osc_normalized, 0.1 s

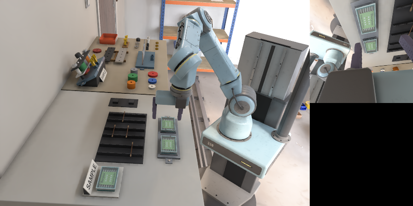R 482 -55 147, 0 0 -100, 65 -76 0, 72. Camera 1060 328 639, -64 -54 -54, -67 74 5

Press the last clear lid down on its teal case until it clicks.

done
